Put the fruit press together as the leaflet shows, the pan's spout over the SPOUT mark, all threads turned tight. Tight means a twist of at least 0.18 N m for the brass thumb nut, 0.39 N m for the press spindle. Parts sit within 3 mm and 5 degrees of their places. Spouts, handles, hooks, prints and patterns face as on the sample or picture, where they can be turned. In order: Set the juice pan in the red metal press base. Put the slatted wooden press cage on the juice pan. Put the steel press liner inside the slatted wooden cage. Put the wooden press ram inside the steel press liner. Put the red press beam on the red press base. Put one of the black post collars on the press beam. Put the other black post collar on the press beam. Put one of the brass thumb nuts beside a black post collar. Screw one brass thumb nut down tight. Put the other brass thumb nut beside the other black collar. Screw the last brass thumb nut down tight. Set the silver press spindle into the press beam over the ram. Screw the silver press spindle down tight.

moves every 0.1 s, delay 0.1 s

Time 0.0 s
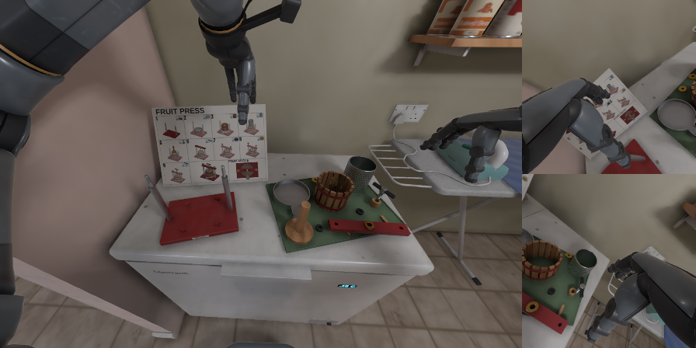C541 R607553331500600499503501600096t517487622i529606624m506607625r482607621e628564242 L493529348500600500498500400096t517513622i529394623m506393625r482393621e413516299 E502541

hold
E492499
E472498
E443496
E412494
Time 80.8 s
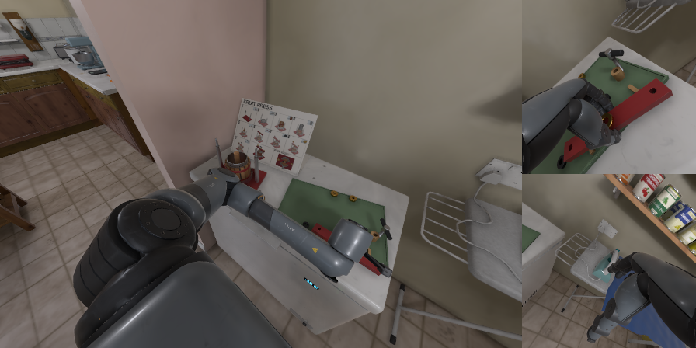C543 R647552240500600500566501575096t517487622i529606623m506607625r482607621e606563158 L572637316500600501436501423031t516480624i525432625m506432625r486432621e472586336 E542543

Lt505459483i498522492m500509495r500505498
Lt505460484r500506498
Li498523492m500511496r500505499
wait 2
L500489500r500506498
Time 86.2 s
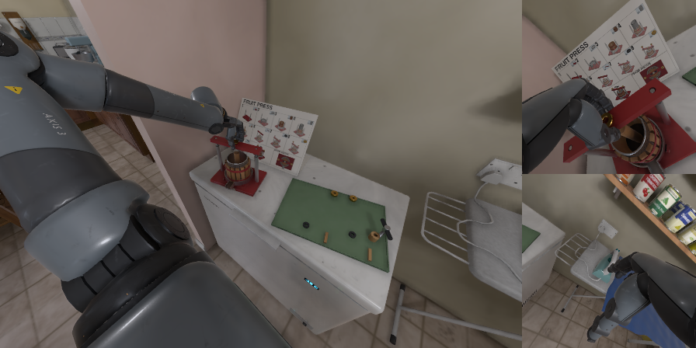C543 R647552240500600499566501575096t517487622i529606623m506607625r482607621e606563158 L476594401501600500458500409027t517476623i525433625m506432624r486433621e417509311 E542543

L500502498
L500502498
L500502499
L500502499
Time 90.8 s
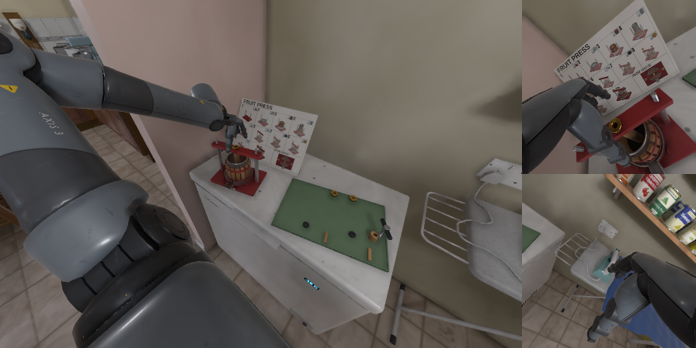C543 R647552240500600500566501575096t517487622i529606623m506607625r482607621e606563158 L476591401501600500458500409070t517512622i529395624m506455579r487460571e417509310 E542543

Lm500501496
hold
hold
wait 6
L503490497t499489502i499508501
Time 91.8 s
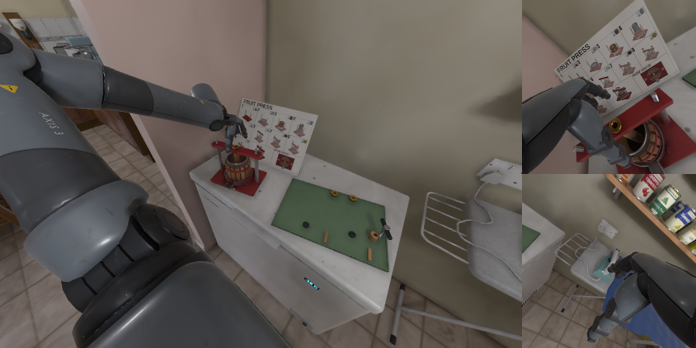C543 R647552240500600500566501575096t517487622i529606623m506607625r482607621e606563158 L476591401501600500458500409071t517513622i529395624m506456575r487459567e417509310 E542543

L508482494t500484501i499513501
L521487485t500483497i499514499
L534496476t500486491i499512493
L540503471t500487485i499512486
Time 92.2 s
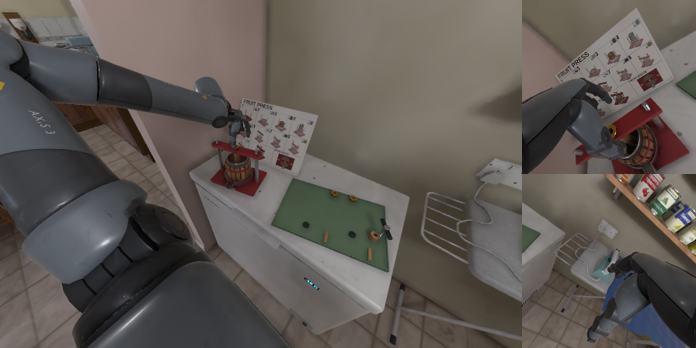C543 R647552240500600500566501575096t517487622i529606623m506607625r482607621e606563158 L482586397501600500458500409046t517496622i528410624m506456575r487459567e418507309 E542543

L543506470t500489488i499512486
L544507470500500500500t500490493i499511491
L543507470t500499500i500502500
L543507470t501489497i499511496m500500498r500500498
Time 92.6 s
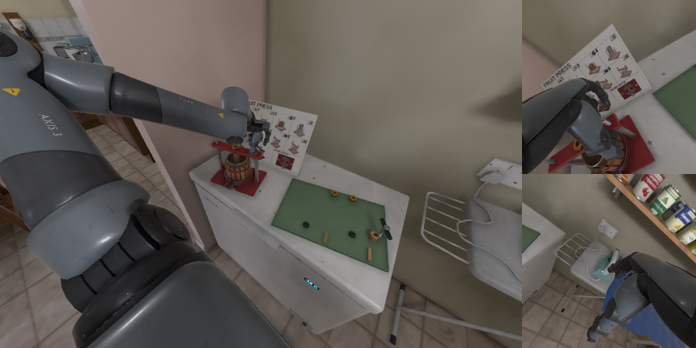C543 R647552240500600500566501575096t517487622i529606623m506607625r482607621e606563158 L501588384500600500458500409025t517482608i527425610m506456575r487459567e418510313 E542543

L543506470500501501500t500499499i500503499m500499500r500501500
L543505471t501490496i499510495m500500498r500500499
L543505472500500500500t499502500i500497501m500500501r500500501e520571536
L544507471t500502501
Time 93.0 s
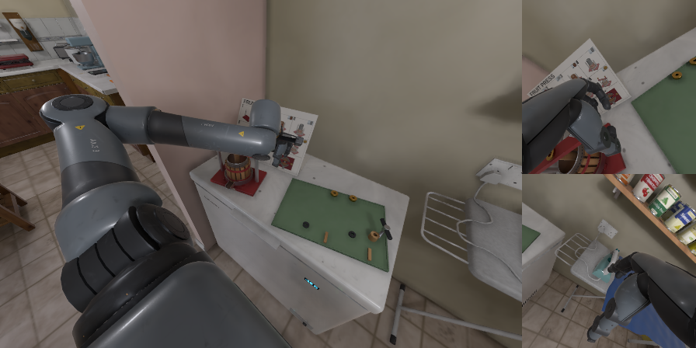C543 R647552240500600500566501575096t517487622i529606623m506607625r482607621e606563158 L521591371500600500458500409015t518476606i526432607m506456574r487460566e419535328 E542543

L544508469500500500500
L543510469
L543513470t500501500
L542516471500500500500
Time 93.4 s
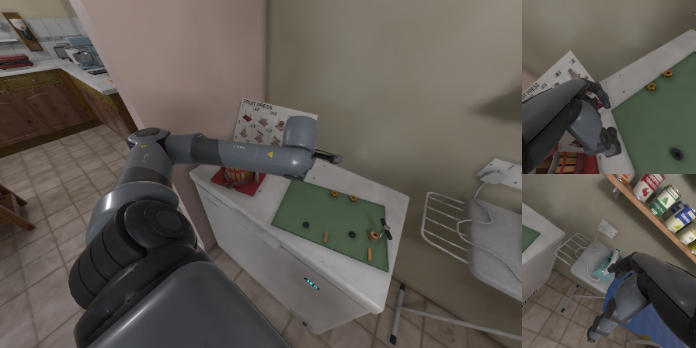C543 R647552240500600500566501575096t517487622i529606623m506607625r482607621e606563158 L540595357500600500459500409021t517479608i526428609m506456575r487460567e436558340 E542543

L540519472
L539522473e545520503
L538524473e542517500
L537527474
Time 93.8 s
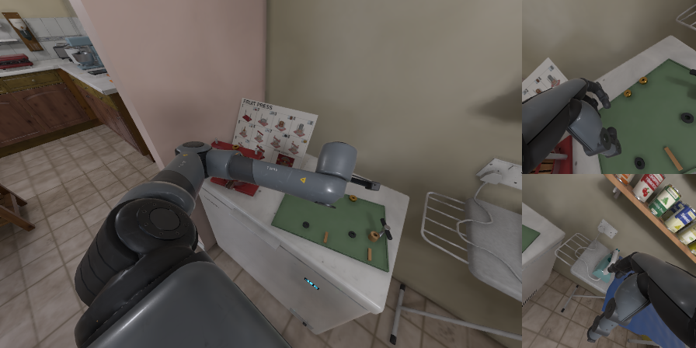C543 R647552240500600499566501575096t517487622i529606623m506607625r482607621e606563158 L558604345500600500459500409021t517479608i526428609m506456575r487460567e457569343 E542543

L535530475
L534531477500499500500
L532532478
L527530481500500499500
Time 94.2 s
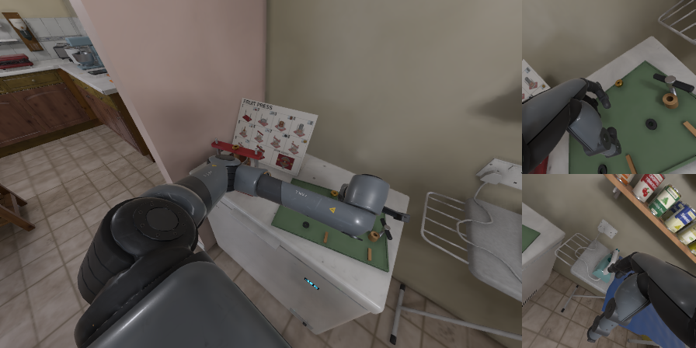C543 R647552240500600499566501575096t517487622i529606623m506607625r482607621e606563158 L574617334499600500460500408021t517479608i526428609m506456575r487460567e475578340 E542543

L520528486e518509491
L510524493
L503518498
L500511499
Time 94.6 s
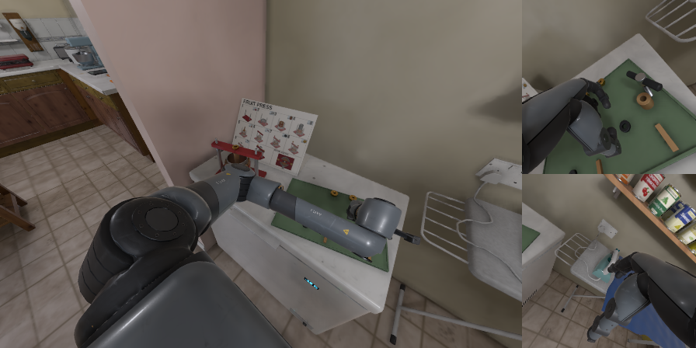C543 R647552240500600500566501575096t517487622i529606623m506607625r482607621e606563158 L581629329499600501459500409021t517479608i526428609m506456575r487460567e484582336 E542543

hold
hold
hold
L499509501
L499519501
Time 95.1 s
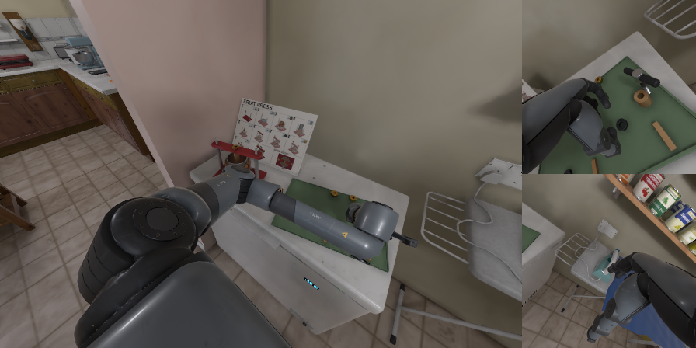C543 R647552240500600500566501575096t517487622i529606623m506607625r482607621e606563158 L581631329500600501459500409021t517479608i526428609m506456575r487460567e484584335 E542543

L500521500
L500519499500499499500
L500515499
L499512500500500500500e500501499
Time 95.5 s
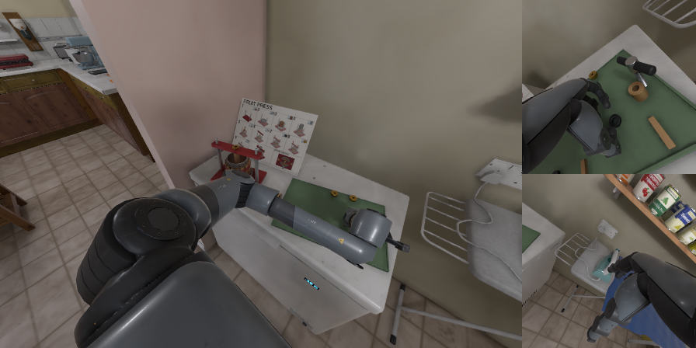C543 R647552240500600500566501575096t517487622i529606623m506607625r482607621e606563158 L581639329500600500460501408021t517479608i526428609m506456575r487460567e484587333 E542543

hold
L500502501
L500501500
hold
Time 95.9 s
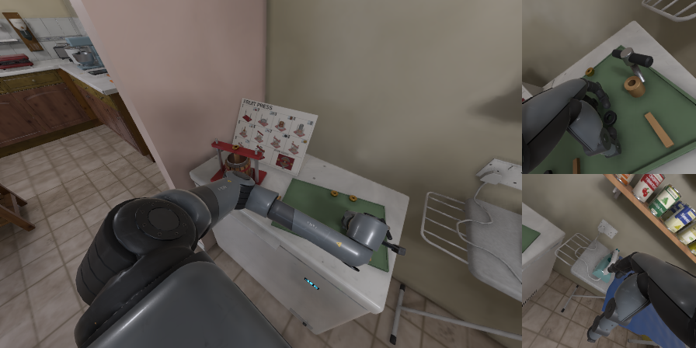C543 R647552240500600500566501575096t517487622i529606623m506607625r482607621e606563159 L581642329500600501460501408021t517479608i526428609m506456575r487460567e484587333 E542543

Lt500497500i500502500
Lt500495500i500505500
hold
Li500505500
Lt500498500i500504500
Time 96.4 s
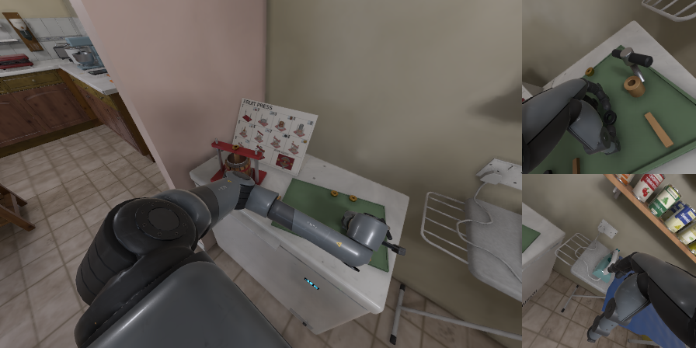C543 R647552240500600500566501575096t517487622i529606623m506607625r482607621e606563158 L581642329500600501460501408015t517476607i526433609m506456575r487460567e484587333 E542543

Li500504500
Lt500498500i500504500
Lt500497500i500504500
Lt500499500i500501500
Lt500497499i500502499m500500498r500500498
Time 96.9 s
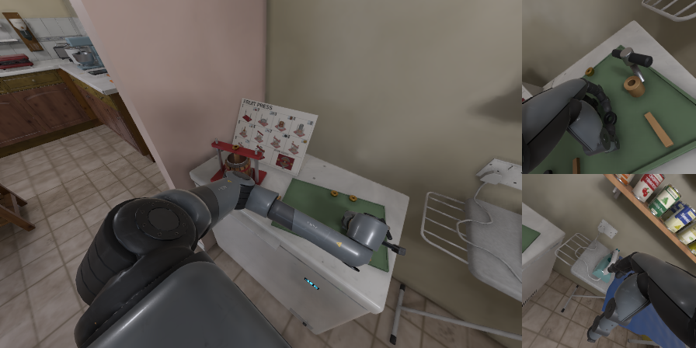C543 R647552240500600500566501575096t517487622i529606623m506607625r482607621e606563158 L581642329500600500460501408011t517473607i525437609m506456574r487460566e484587333 E542543

Lt501495498i500505497m500500497r500500497
hold
Lt501494498i500507497m500500497r500500497
Lm500500497r500500497
Lm500500497
Lm500500497r500500497
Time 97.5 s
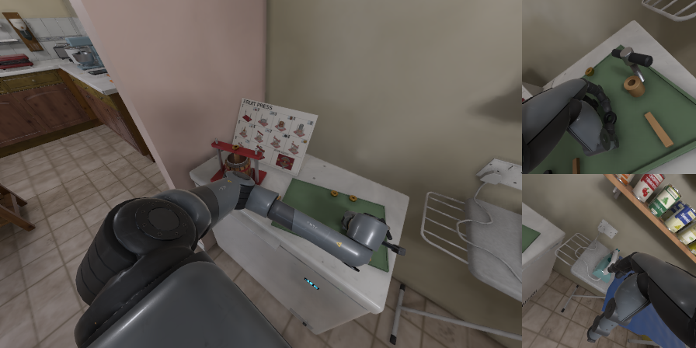C543 R647552240500600500566501575096t517487622i529606623m506607625r482607621e606563158 L581642329500600501460501408009t517472607i525437608m506456570r487460562e484587333 E542543

hold
L500499500m500500497r500499497
L499490501
L497479503m500500497r500499498
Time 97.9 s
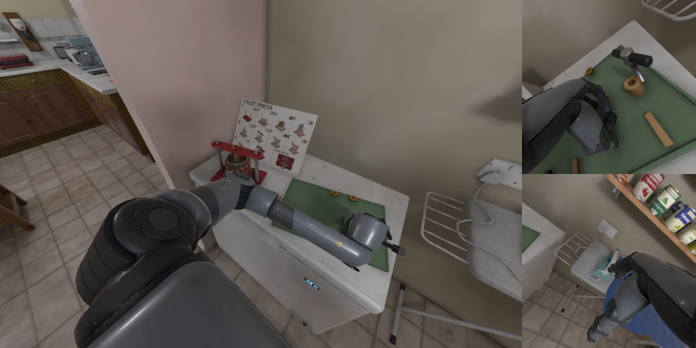C543 R647552240500600500566501575096t517487622i529606623m506607625r482607621e606563158 L581642329500600500460501408009t517472607i525437608m506456567r487459559e484587333 E542543

L489474509
L479473515
L469475522m500499499r500499499e468484515
L464478526e461482514
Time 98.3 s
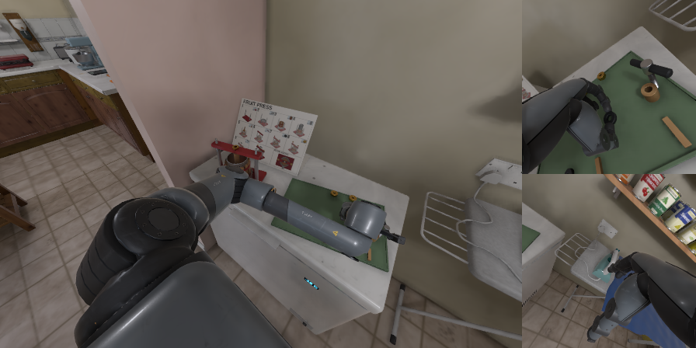C543 R647552240499600500566501575096t517487622i529606623m506607625r482607621e606563159 L576632333500600501460501408009t517472607i525437608m506456564r487458557e478584337 E542543

L463479528e459482510
L463479527e458481507
L463480527e458479505
L463479527e458476502
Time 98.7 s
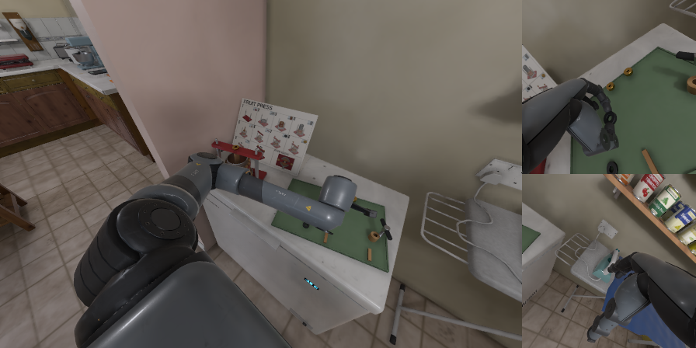C543 R647552240500600500566501575096t517487622i529606623m506607625r482607621e606563158 L560622345501600500460501408009t517472607i525437608m506455564r486457557e460576341 E542543

L463479527e459473499
L463479527e460470496
L463479527
L463479528
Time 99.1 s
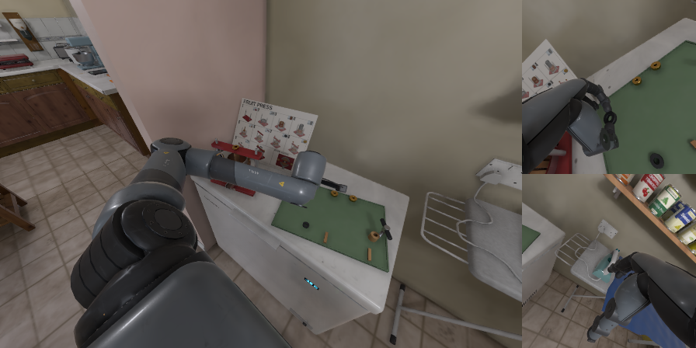C543 R647552240500600500566501575096t517487622i529606623m506607625r482607621e606563158 L543613357501600500460501408009t517472607i525437608m506455564r486457557e441564341 E542543

L463480527
L463480527
L463479527
L463479528
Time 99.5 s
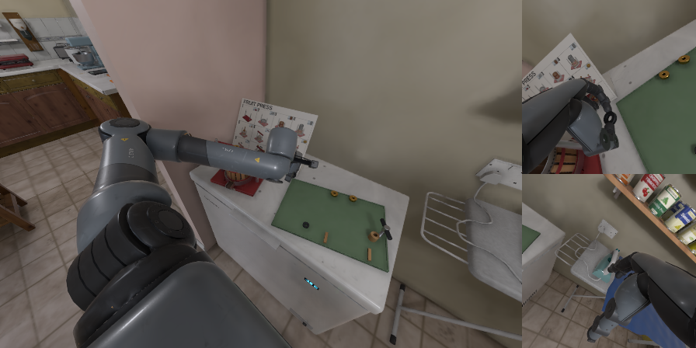C543 R647552240500600500566501575096t517487622i529606623m506607625r482607621e606563158 L527604369500600501460501408009t517472607i525437608m506455564r486457557e425547335 E542543

L463479528
L463479528
L464479528
L465480527
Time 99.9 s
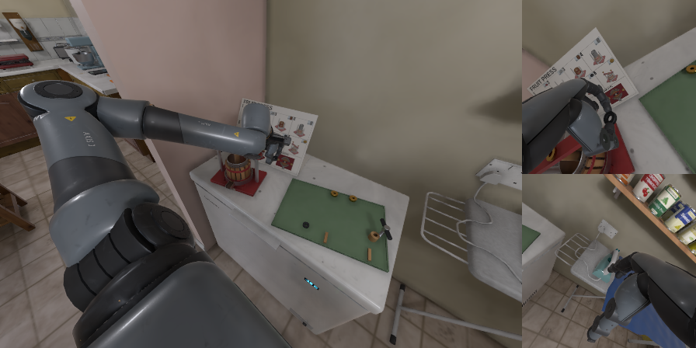C543 R647552240500600500566501575096t517487622i529606623m506607625r482607621e606563158 L510594381500600501460501409009t517472607i525437608m506455564r486457557e417526324 E542543

L468486524499499500500
L473494520e497489489
L484505512e498499496
L493512505e499503501
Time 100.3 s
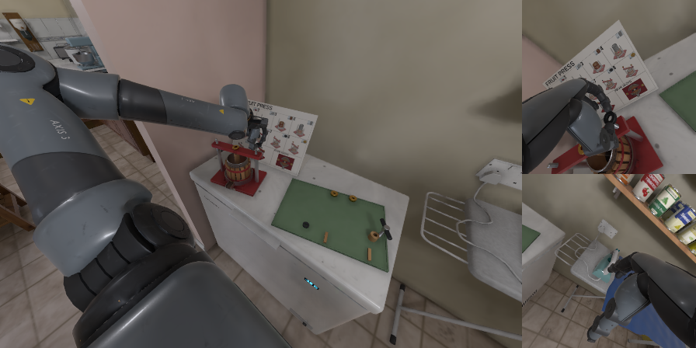C543 R647552240500600500566501575096t517487622i529606623m506607625r482607621e606563158 L496588392501600500460500408009t517472607i525437608m506455564r486457557e416516316 E542543

L498510501
hold
hold
L500500499
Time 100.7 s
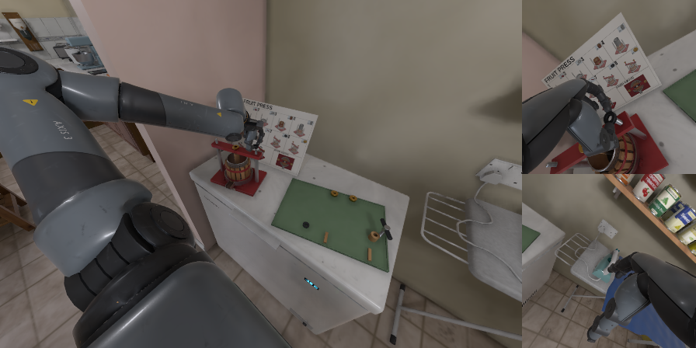C543 R647552240500600500566501575096t517487622i529606623m506607625r482607621e606563158 L494591393500600500460500408009t517472607i525437608m506455564r486457557e416517316 E542543

hold
L501502500501500500500
L502504500501501499500
L502505500501501499500
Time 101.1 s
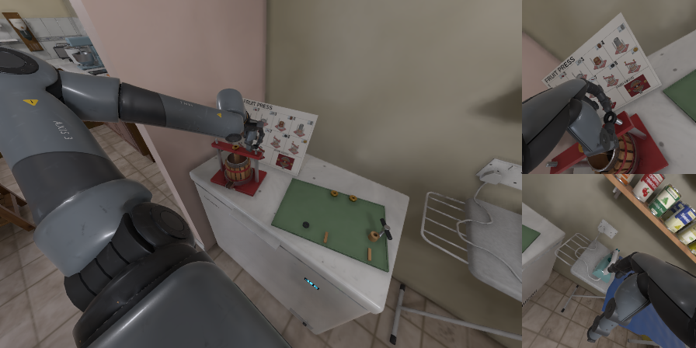C543 R647552240500600500566501575096t517487622i529606623m506607625r482607621e606563158 L494592393500600500460500408009t517472607i525437608m506455564r486457557e416517316 E542543

L501504500
L500505500
L500505500
L500505500
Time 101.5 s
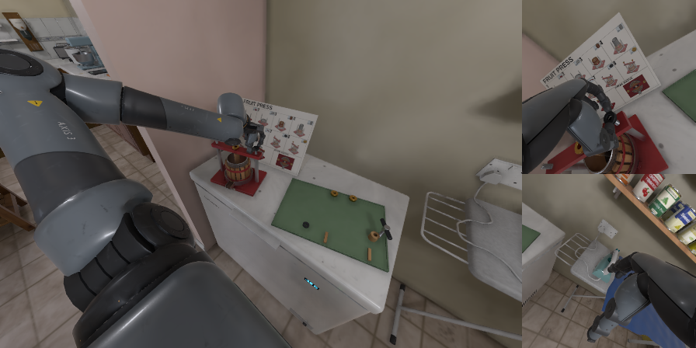C543 R647552240500600500566501575096t517487622i529606623m506607625r482607621e606563158 L495594393501600501459502409009t517472607i525437608m506455564r486457557e416517317 E542543

L500505500
L500505500
L500505500
L500504500
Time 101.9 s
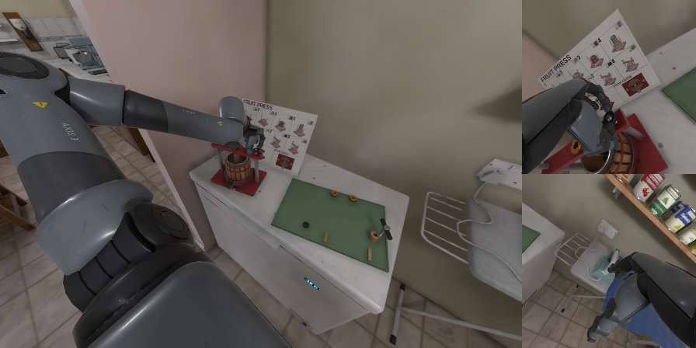C543 R647552240500600500566501575096t517487622i529606623m506607625r482607621e606563158 L495596393501600501459501409009t517472607i525437608m506455564r486457557e416518318 E542543

L500504500
L500505500
L500505500
L500505500
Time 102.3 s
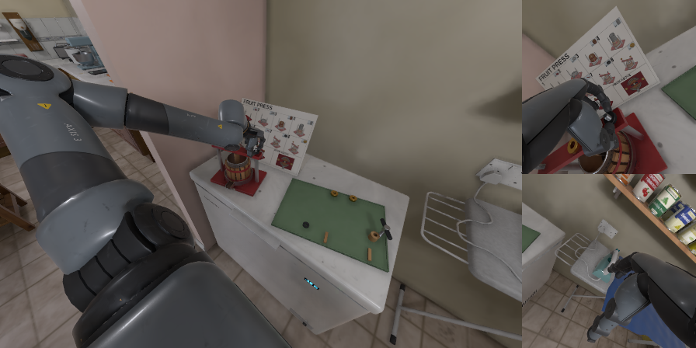C543 R647552240500600500566501575096t517487622i529606623m506607625r482607621e606563158 L495598393501600501459502409009t517472607i525437608m506455564r486457557e416519318 E542543

L500504500
L499503499
L500500500
L500500500
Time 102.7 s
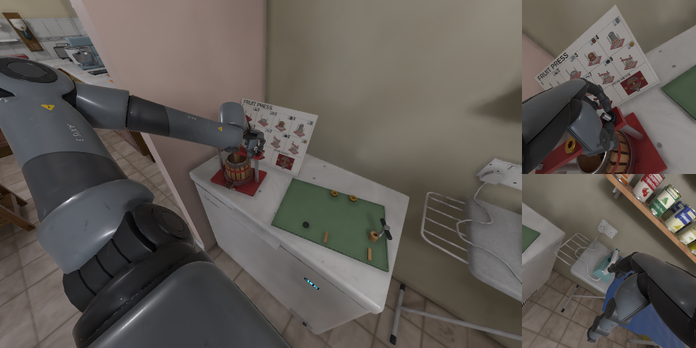C543 R647552240500600500566501575096t517487622i529606623m506607625r482607621e606563159 L495599393501600502459502409009t517471607i525437608m506455564r486457557e416520319 E542543

hold
hold
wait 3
Lt501498500i500504499
Lt500500501i500501500
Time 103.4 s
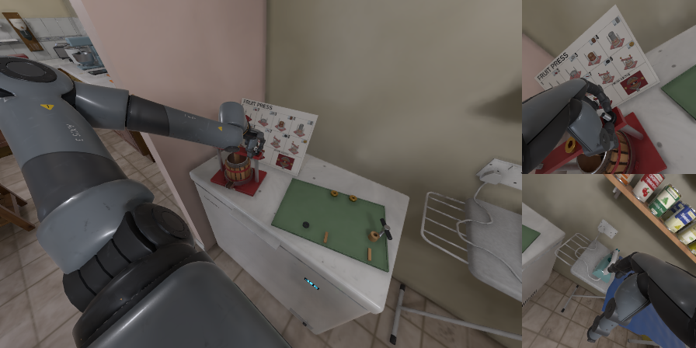C543 R647552240500600500566501575096t517487622i529606623m506607625r482607621e606563158 L495599393501600501459502409009t517472607i525437608m506455564r486457557e416520319 E542543

L500500500t500501500i500499500
Lt500502500i500498500
Lt500503499i500498499
Lt500503500i500497500
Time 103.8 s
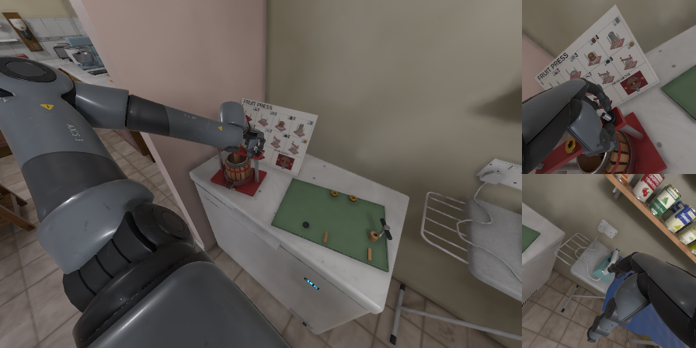C543 R647552240500600500566501575096t517487622i529606623m506607625r482607621e606563158 L495599393501600501459501409012t517473607i526435609m506455564r486457557e416520319 E542543

Lt500507500i501493500m500501504r500501504
Lt500505500m500500506r500502506
Lt500503500i500494500m500500506r500503507
Li500498500m500500506r500501505
